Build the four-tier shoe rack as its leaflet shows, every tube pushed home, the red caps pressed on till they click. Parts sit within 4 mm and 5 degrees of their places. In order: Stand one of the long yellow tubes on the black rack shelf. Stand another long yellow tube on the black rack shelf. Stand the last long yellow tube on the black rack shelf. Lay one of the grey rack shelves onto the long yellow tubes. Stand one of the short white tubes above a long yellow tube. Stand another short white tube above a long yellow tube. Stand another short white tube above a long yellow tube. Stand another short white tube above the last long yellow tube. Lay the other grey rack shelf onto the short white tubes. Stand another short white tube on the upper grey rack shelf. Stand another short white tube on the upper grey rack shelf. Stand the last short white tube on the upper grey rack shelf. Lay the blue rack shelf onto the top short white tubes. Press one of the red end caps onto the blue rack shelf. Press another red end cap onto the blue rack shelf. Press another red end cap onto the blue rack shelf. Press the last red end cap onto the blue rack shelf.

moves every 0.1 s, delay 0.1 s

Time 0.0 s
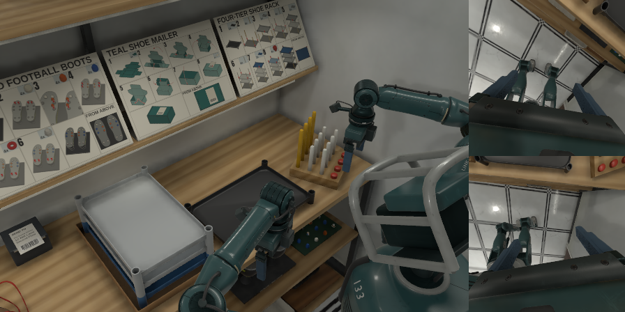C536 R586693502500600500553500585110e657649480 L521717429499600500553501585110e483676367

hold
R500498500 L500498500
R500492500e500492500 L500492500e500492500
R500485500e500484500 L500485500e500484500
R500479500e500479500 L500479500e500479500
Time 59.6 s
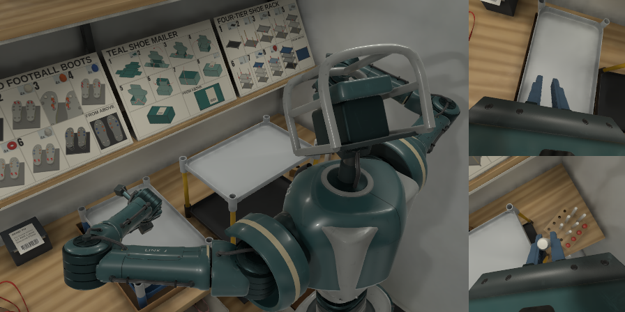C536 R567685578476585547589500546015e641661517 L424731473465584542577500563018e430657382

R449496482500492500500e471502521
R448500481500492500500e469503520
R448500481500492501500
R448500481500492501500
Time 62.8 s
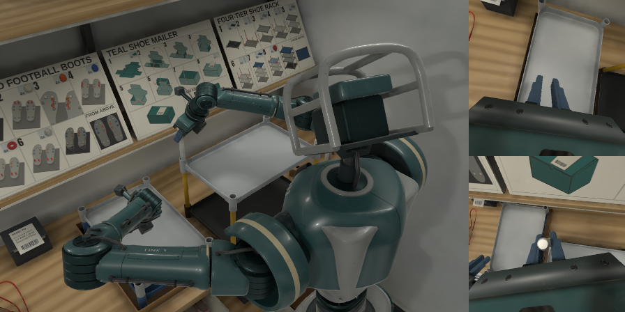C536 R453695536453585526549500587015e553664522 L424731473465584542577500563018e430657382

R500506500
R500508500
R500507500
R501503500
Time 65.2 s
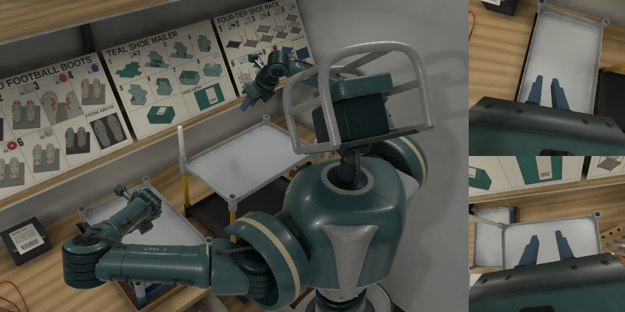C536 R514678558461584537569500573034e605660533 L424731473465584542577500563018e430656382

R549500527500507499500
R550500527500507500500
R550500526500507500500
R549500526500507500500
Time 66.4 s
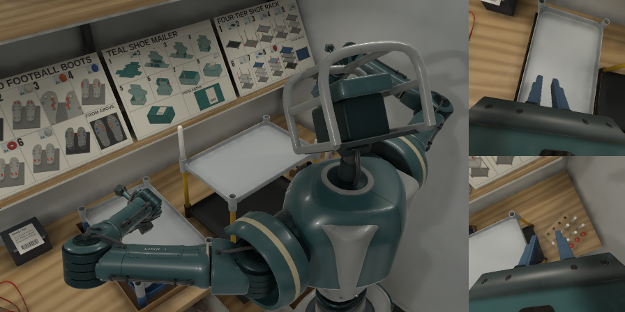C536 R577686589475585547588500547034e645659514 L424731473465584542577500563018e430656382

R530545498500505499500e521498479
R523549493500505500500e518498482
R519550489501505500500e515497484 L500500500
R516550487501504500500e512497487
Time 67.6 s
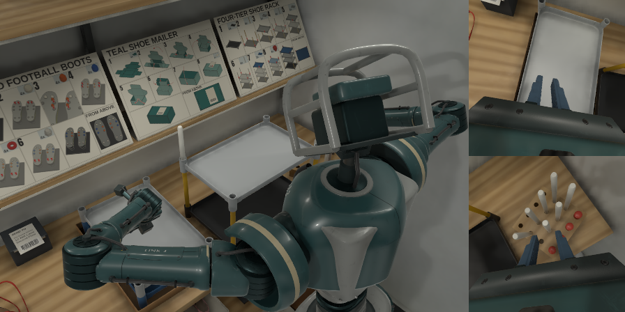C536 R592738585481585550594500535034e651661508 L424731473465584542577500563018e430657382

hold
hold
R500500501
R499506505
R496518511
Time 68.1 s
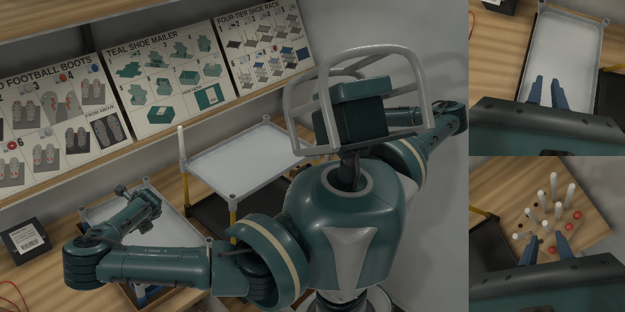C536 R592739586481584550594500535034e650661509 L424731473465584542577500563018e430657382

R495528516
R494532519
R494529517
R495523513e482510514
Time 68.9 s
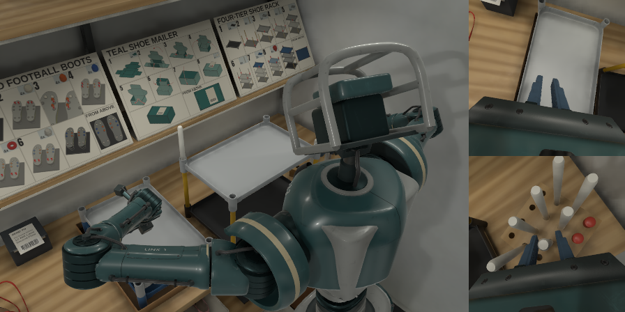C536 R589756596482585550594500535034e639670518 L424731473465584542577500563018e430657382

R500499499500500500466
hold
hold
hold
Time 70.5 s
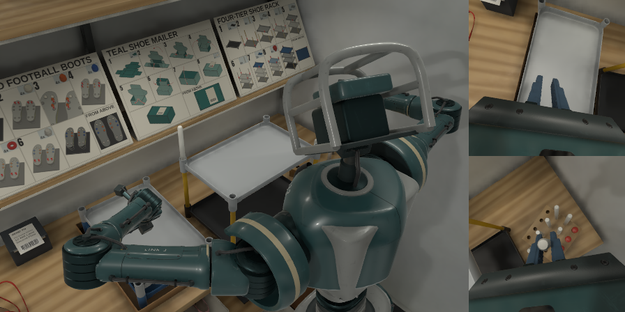C536 R589716596482585550594499535015e647661512 L424731473465584542577500563018e430657382

R493451500
R487452501
R477456502
R467462503
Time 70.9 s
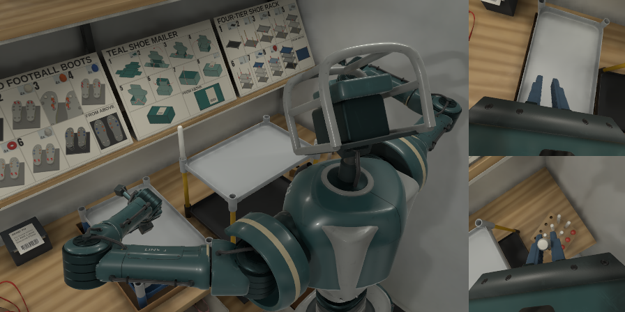C536 R583693596482585550593499536015e644660515 L424731473465584542577500563018e430657382

R459472505500499500500e469499523 Le501500500
R453482505500498500500
R450489505500498500500
R448497504500498500500
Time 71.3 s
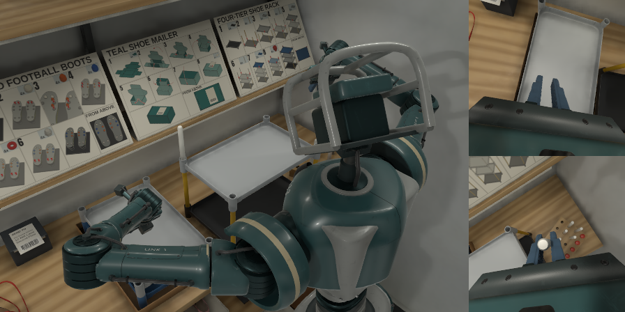C536 R564684598481585549593499538015e629660525 L424731473465584542577500563018e430657382

R448500505
R448500505500498501500
R448500504e459496512 Le500500499
R450500504500498500500
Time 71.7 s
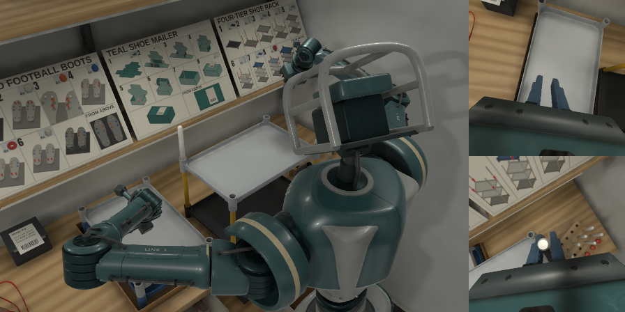C536 R542684600479585548592500540015e611660532 L424731473465584542577500563018e430657382

R457504503
R470512502501499500500
R484513502
R495507501
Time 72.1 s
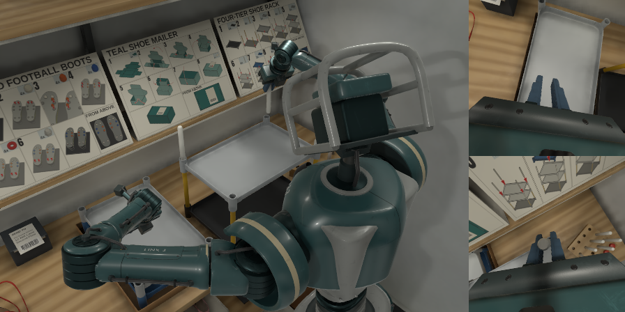C536 R528687601479585548591499541015e599660533 L424731473465584542577500563018e430657382

hold
hold
R500500500
R500504501
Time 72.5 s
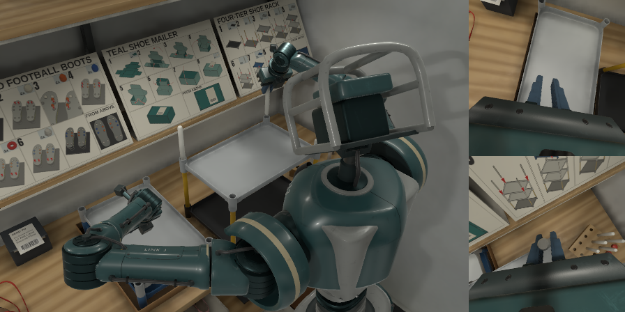C536 R528687601478585548591500541015e599661533 L424731473465584542577500563018e430657382

R500511501
R500516501
R500518501
R500513501
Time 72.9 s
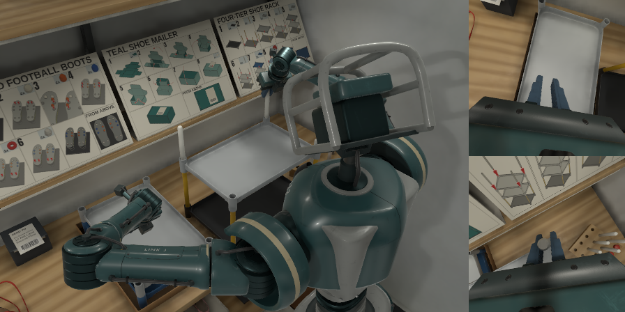C536 R528693601478585548591500541015e600663533 L424731473465584542577500563018e430657382

R500507500
hold
hold
hold
R500502500
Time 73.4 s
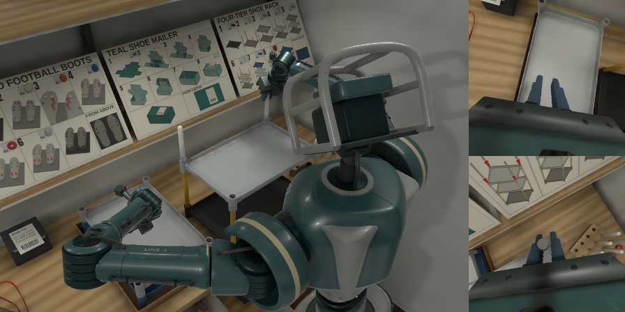C536 R528695601478585548591500541015e600664533 L424731473465584542577500563018e430657382

R500505500
R500508500
R500507500
hold
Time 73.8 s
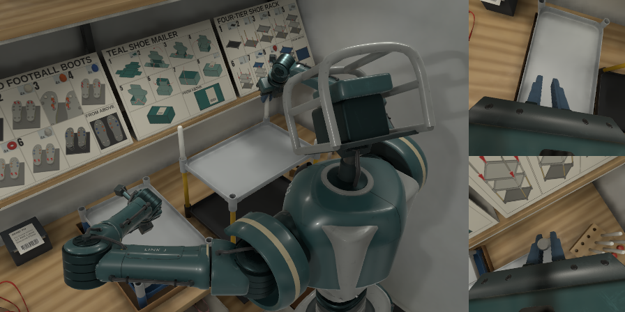C536 R527697601478585549591500541015e601665533 L424731473465584542577500563018e430657382

R500502500499500500519
hold
hold
hold
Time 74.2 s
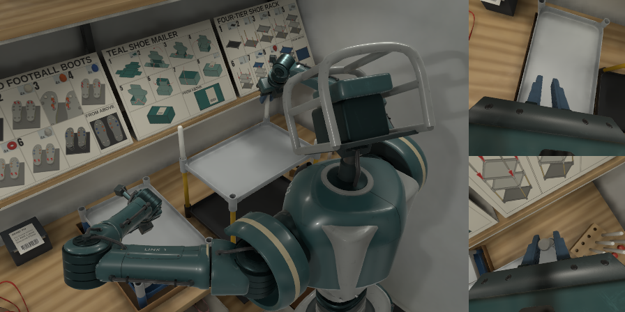C536 R527698601478585548591500541034e600665533 L424731473465584542577500563018e430657382

R501497499
R503486493
R506473487
R510461481e515485499
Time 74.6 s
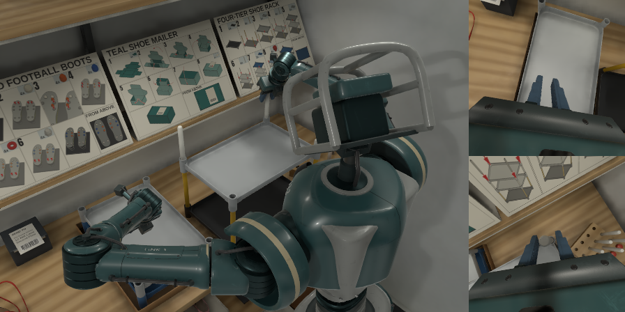C536 R529692599478585548591500541034e603663533 L424731473465584542577500563018e430657382

R516458479e517484498
R530469485499498499500e526489495
R543483493498496499500e535495492
R552494499498496499500e541499488
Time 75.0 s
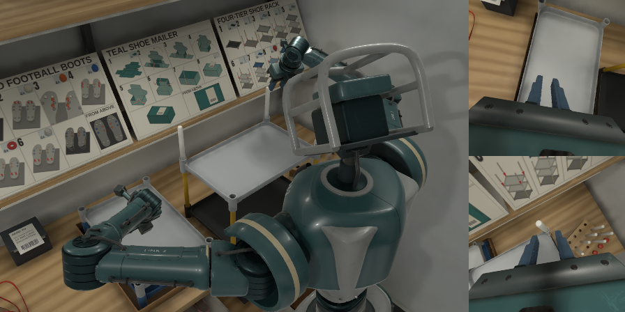C536 R541678592477585547590500544034e614658531 L424731473465584542577500563018e430657382

R555500501498495499500
R554504501497495499500
R552508499497495498500
R548518496498495498500
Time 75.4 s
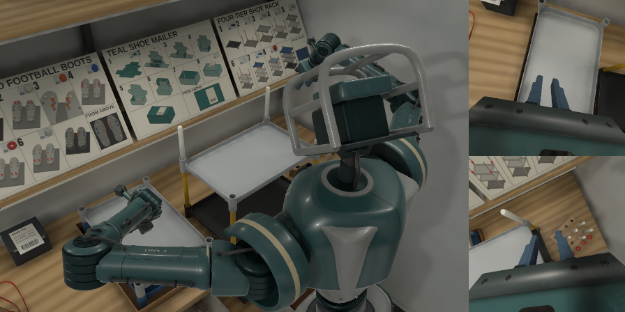C536 R564680592476587542586500550034e631659524 L424731473465584542577500563018e430657382

R543529493498495499500
R532539489498497499500
R521546487499498499500
R511550486
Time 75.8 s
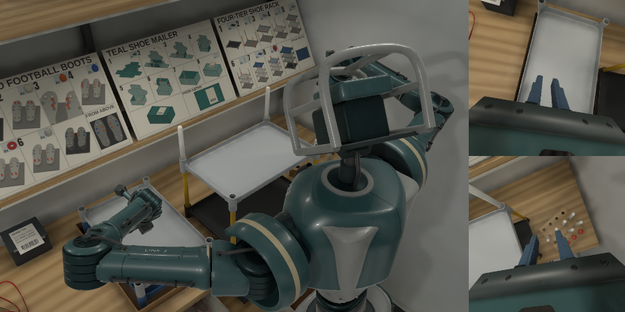C536 R578696588475589539584500555034e645660514 L424731473465584542577500563018e430657382

R505551485499499500500
R502552484
R501551486500499500500
R498552489
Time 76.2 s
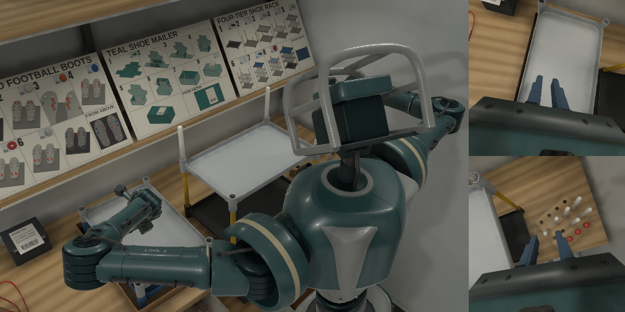C536 R580715582474589538583500556034e648660511 L424731473465584542577500563018e430657382

R496550494500499499500
R494543501
R494533506
R496518505
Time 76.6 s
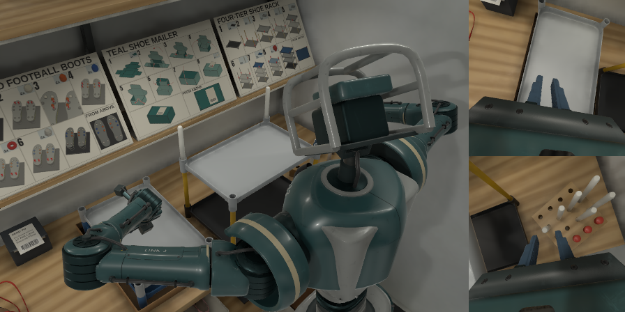C536 R577737581475589538582500557034e645664514 L424731473465584542577500563018e430657382

hold
hold
hold
R498513502
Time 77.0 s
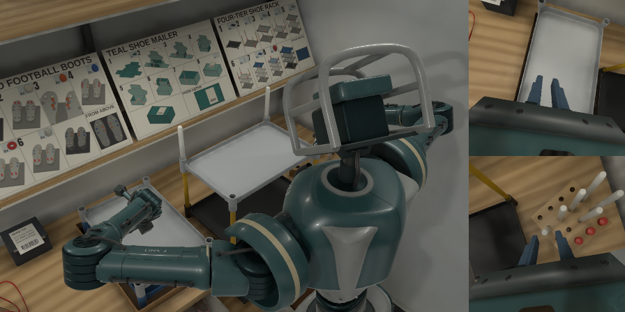C536 R577738581475589538582500557034e645665514 L424731473465584542577500563018e430657382

R496526504
R494532505
R494532505e486509510
R494527505
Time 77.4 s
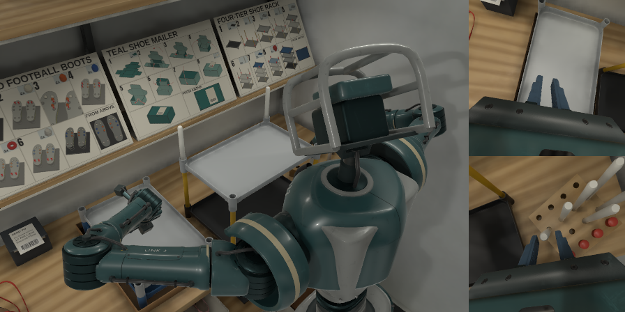C536 R575751583475589537582500557034e639669518 L424731473465584542577500563018e430657382

R495519506
R498511503
R500503501
R500500500
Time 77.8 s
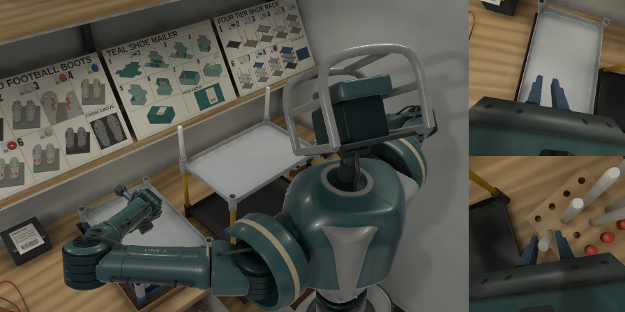C536 R574756585475589538583500557034e636671520 L424731473465584542577500563018e430657382

R500500500500500500466
hold
hold
hold
hold
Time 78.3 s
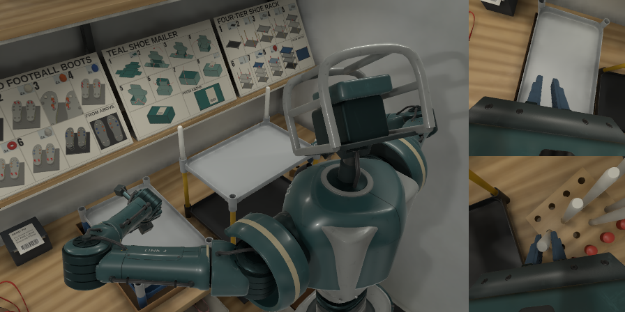C536 R574756585475589538583499556016e636671520 L424731473465584542577500563018e430657382

hold
R498497499
R498483499
R499466499
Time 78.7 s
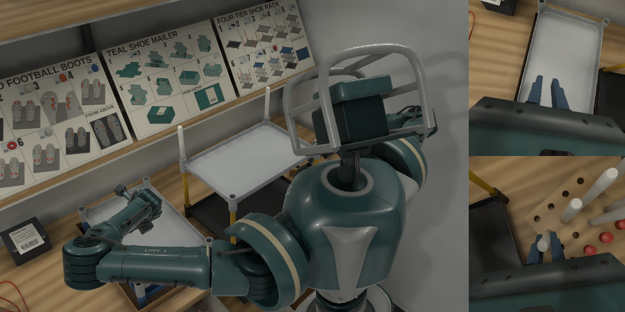C536 R574755585476589538583499556015e637670519 L424731473465584542577500563018e430657382

R499453499
R499446500
R501444500
R501444500499500501500
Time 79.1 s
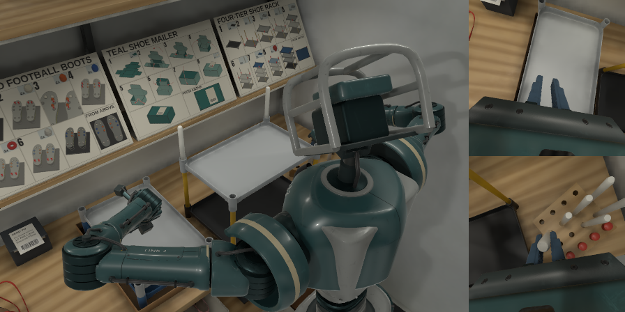C536 R573735585475589538582500557015e643665516 L424731473465584542577500563018e430657382

R500444500
R499444500
R498444498
R495445494
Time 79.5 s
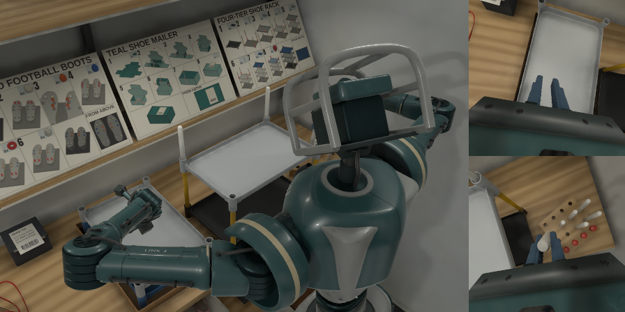C536 R573710585474589537582501557015e644662514 L424731473465584542577500563018e430657382

R488448487500499500500
R481454479500496500500
R474465470500491500500
R467475463500486500500
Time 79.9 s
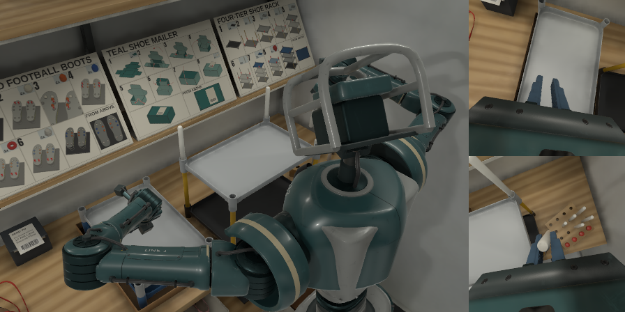C536 R568689578472589536580500560015e642660517 L424731473465584542577500563018e430657382

R464486458500485500500e490497507
R463493456500486500500e490497507
R463498456499487500500e488497509 Le501499500
R463500456499487500500
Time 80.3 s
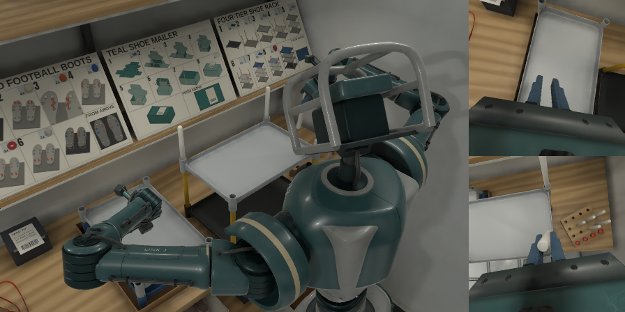C536 R552683559466589530566499576015e637659520 L424731473465584542577500563018e430657382

R463500456500487500500
R462500455500487501500
R463500456499487501500
R463500456499487500500
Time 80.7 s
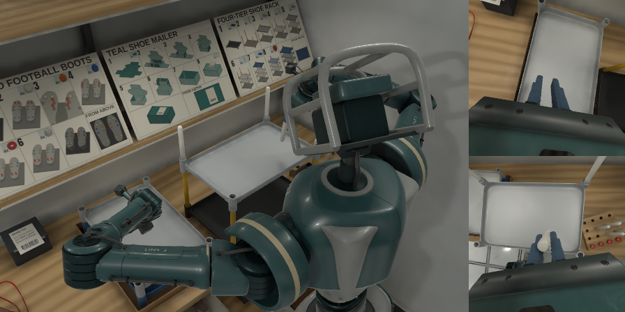C536 R536683540460589523550500587015e627659526 L424731473465584542577500563018e430657382

R463500456500487500500e465497514
R462499455500487500500e462496514
R463499455500487500500e460495512
R463500455500487501500e457498510
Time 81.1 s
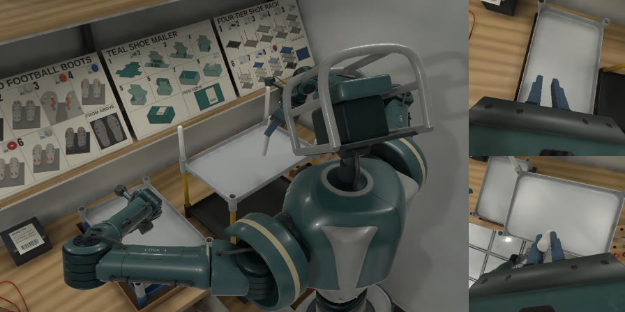C536 R521683520457589515532500595015e611658532 L424731473465584542577500563018e430657382

R464500455499487501500e452498506
R464500455499487500500e451498504
R464500455500487500500e449495500
R465501457500488501500
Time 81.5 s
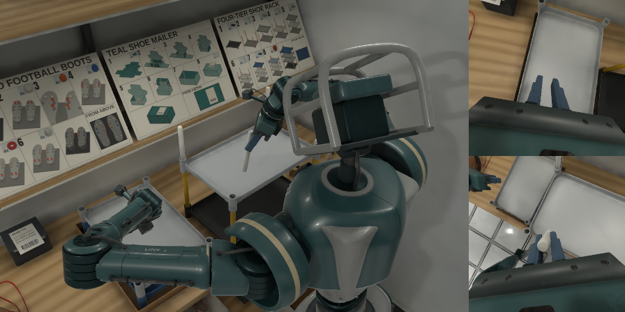C536 R505684501455589506513500599015e589656533 L424731473465584542577500563018e430657382

R473508467500491501500
R483513479500493500500
R492509490
R498504497
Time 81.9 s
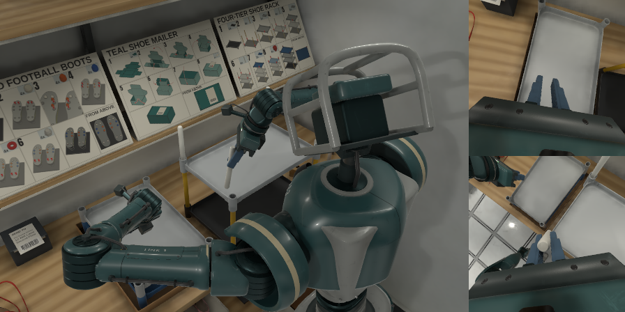C536 R495687488455589500500500600015e578658532 L424731473465584542577500563018e430657382

hold
hold
R503500500499500496500
R506500499499500492500
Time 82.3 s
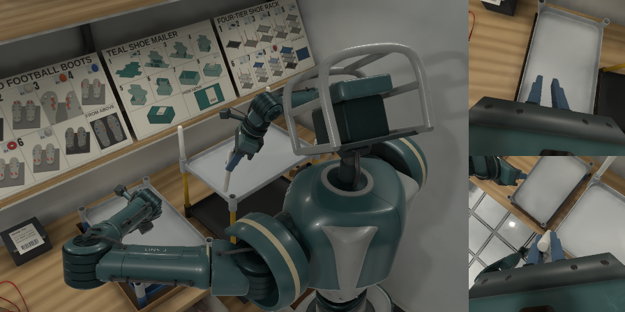C536 R495688488455589500500500600015e577658532 L424731473465584542577500563018e430657382

R506500498500500491500
R506501498500500492500
R504501499500500495500
R501500500500500498500
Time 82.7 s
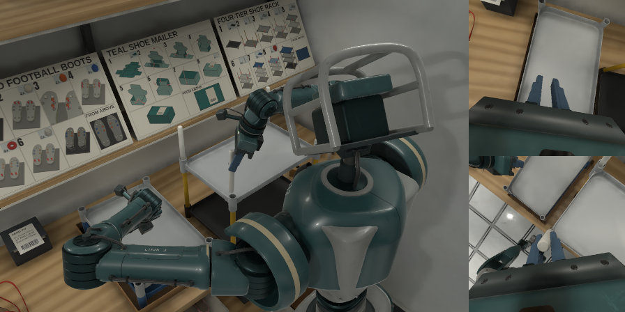C536 R498688488466594500500501600015e574656531 L424731473465584542577500563018e430657382

hold
hold
R500508500
R500516500
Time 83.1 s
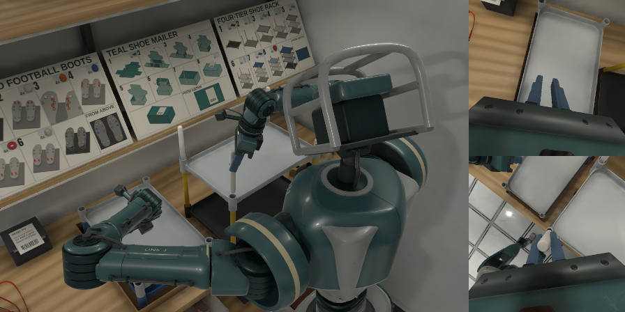C536 R498688488467594500500500600015e574656531 L424731473465584542577500563018e430657382

R500519500
R500517500
R500510500
hold
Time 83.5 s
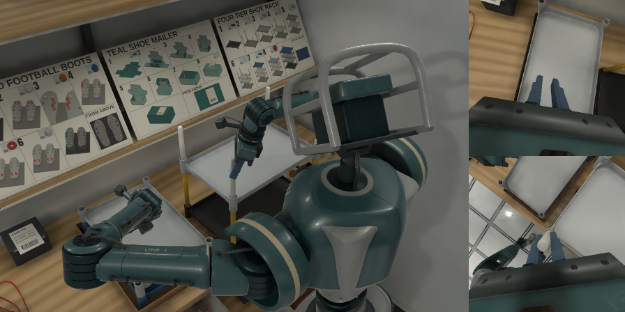C536 R498695487467594500500501600015e575660531 L424731473465584542577500563018e430657382

R500500500
hold
hold
R500503500
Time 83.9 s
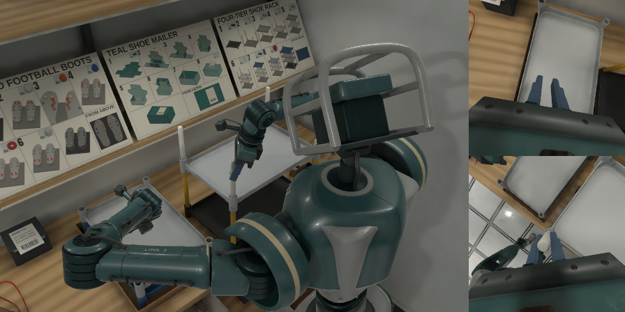C536 R498696487467594500500501600015e575660531 L424731473465584542577500563018e430657382

R500506500
R500508500
R500507500
R500502500
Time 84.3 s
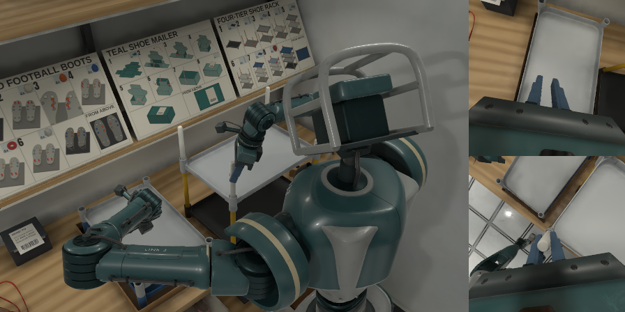C536 R497698487467594500500501600015e575661531 L424731473465584542577500563018e430657382

R500500500500500499519
hold
hold
hold
